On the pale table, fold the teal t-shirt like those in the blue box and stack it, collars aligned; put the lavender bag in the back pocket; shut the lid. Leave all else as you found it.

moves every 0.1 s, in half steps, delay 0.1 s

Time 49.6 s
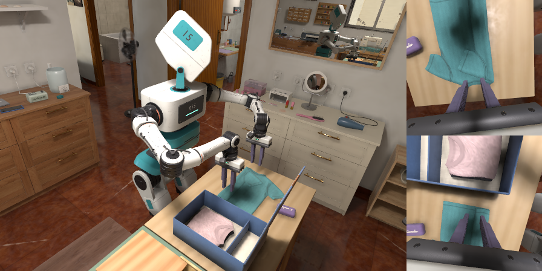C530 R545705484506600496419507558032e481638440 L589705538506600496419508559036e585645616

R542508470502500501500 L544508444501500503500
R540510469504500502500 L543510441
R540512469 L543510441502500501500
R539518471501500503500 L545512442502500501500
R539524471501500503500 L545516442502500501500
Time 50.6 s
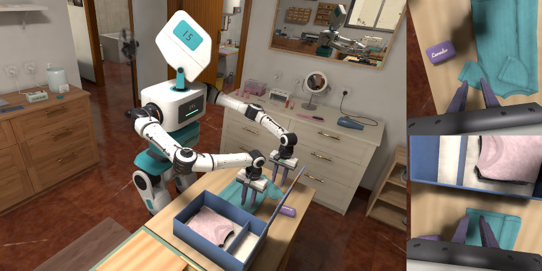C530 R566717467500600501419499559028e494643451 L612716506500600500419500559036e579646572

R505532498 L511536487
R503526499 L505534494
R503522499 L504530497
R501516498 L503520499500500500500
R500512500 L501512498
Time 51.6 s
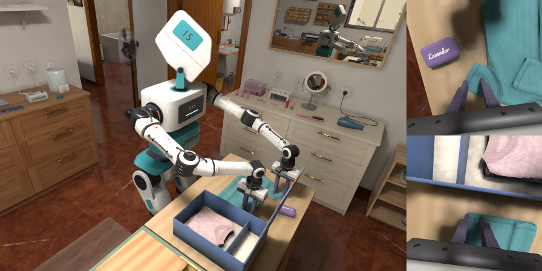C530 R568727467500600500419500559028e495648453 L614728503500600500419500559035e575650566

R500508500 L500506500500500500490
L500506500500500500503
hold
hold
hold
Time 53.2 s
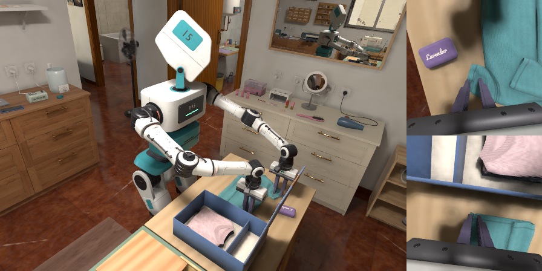C530 R567728468501600500419501559012e494648453 L613728504501600499419501559025e576651569

R495508502502500501497 L496506504502500501490e503496504
L496508504
R495508502500500500497 L496508504500500500497
L496506504
R495508502501500503504 L497506505501500503505
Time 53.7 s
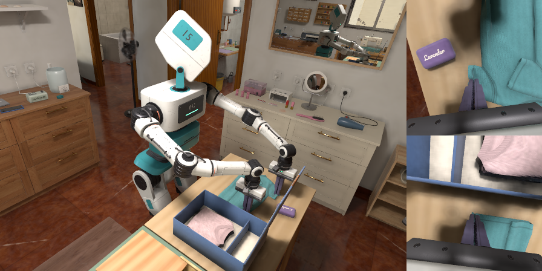C530 R566727468501600500419501559004e493648452 L612728505501600499420501559003e577650571

R495508502501500503500
hold
hold
R497508501500500500495 L499506502500500500495
hold
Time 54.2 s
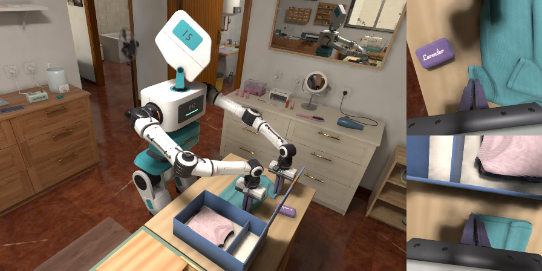C530 R566727468501600500419501559005e493648452 L612728505500600499419501559006e577650572

hold
R497508501501500503500
hold
R498508499
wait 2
R498504499500500500500 L499498502
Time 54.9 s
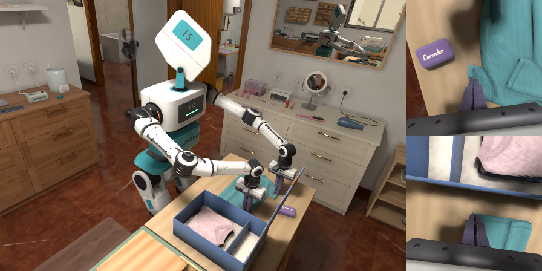C530 R566727468500600500419500559003e493648452 L612728505500600499419501559002e577650572

R498500499 L498490504501500498500
R498496499499500497500 L496480503499500497500
R497494501497500496500 L496474503499500497500
R497492501497500496500 L494474504497500496500
R498490499497500496500 L493474505497500496500
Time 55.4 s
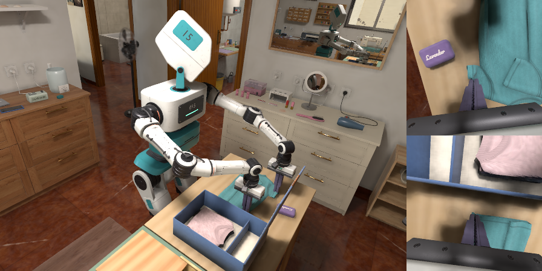C530 R565726469503600498419503559003e492647450 L611722506503600498420504559002e580649576

R498488499497500496500 L491474509497500496500
R499488502496500496500 L489474508497500496500
R498490504496500494500 L487474509496500496500
R497490501496500494500 L486474511494500495500
R495490502495500493500 L481474515495500493500
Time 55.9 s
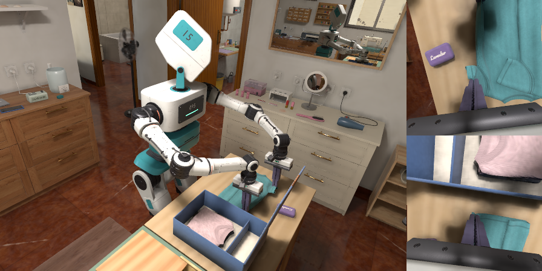C530 R565723469508600495419509559003e489646447 L608715508508599494420510559002e583647585

R494490504493500492500 L475474519495500493500
R494492504493500492500 L469476522493500492500
R493492505494500490500 L467478526494500490500e509492549
R491494504492500489500 L467482526494500490500e506494546
R491496504492500489500 L468488524493500492500e504498542
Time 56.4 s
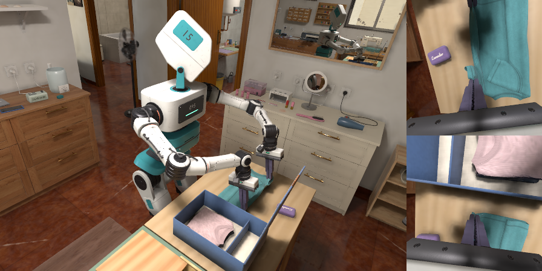C530 R563721470516598489421520558003e486645445 L600708514517598488421521558002e585646596

R492498507492500489500 L468498524493500492500
R492500507494500490500 L468504524494500490500
R493502505494500490500 L468510524494500490500
R491502504492500489500 L469512522494500490500
R491502504491500491500 L472516520493500492500
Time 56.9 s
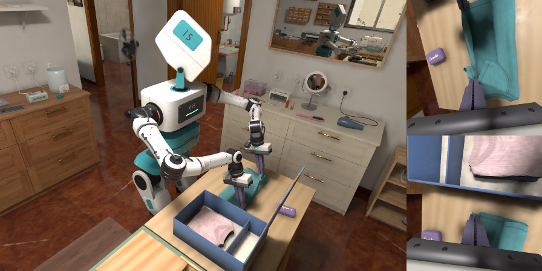C530 R560721472527594481424533555003e481645442 L590709521527594480424533556002e585648609

R493502505493500492500 L475516519493500492500
R496504504495500493500 L479516516493500492500
R496504503495500493500 L482516513496500491500
R496502503496500491500 L485518513497500492500
R494502504496500491500 L487518512495500493500
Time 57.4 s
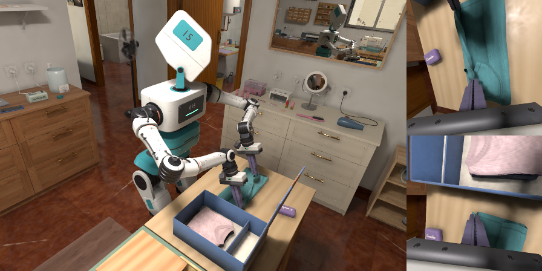C530 R559721473533591476426541553003e480646441 L585713525534591475427542554002e584651614

R494504504495500493500 L487518509494500495500
R496506503496500496500 L489518508496500496500
R496506503496500496500 L490518506498500495500
R498504504496500496500 L493516505498500495500
R499504502497500496500 L493516505496500496500
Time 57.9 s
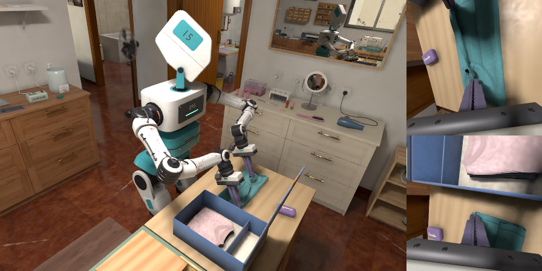C530 R558722474539588472429548551003e479648441 L582718528539588472429548552002e582655617

R499504502497500496500 L496514504
L497508501
hold
hold
hold
R498500499502500501517 L499502502500500500518
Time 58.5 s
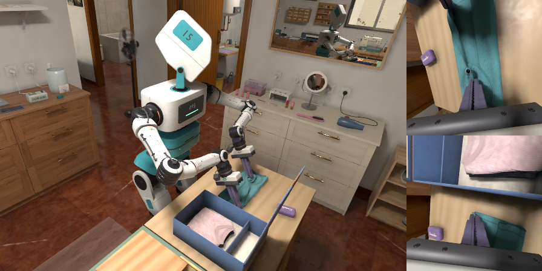C530 R558723474541587471430550551003e479649441 L581720528540587470430550551002e581656618

R497500501503500504500 L499502502502500501520
R496500503505500507500 L496502503504500504500
R496502504508500511500 L496500504505500507500
R490504506511500514500 L492500507506500510500
R487506509513500518500 L487500509506500510500
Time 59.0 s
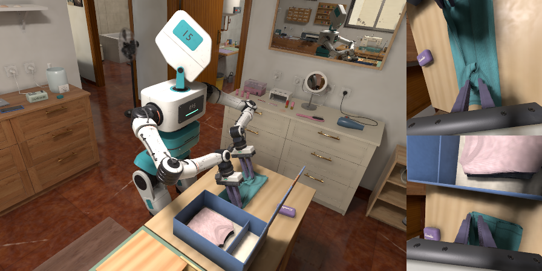C530 R556723475533591476426541554020e479648441 L580721529535590474427544553022e582656617

R485506513514500521500 L483500512508500511500
R481504515514500521500 L482502513508500511500
R476502517512500517500 L481502515510500512500
R476498517511500514500e503490499 L479500516509500513500
R475494519510500512500 L473498518509500513500
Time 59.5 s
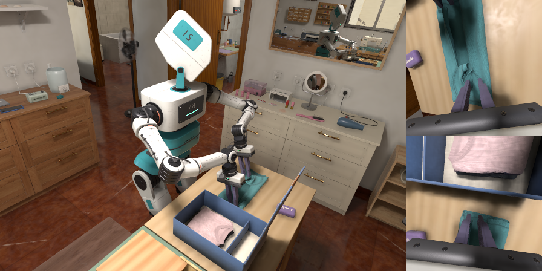C530 R550724479517598488421520558020e481646441 L574721533525595481423531556022e582655617

R476492517506500510500 L471498521511500514500
R480490513504500509500 L475496519511500514500
R486488511505500507500 L479494514510500512500
R489484508505500507500 L487492509508500511500e506486492
R490480506504500506503 L494488504506500510503e506486492
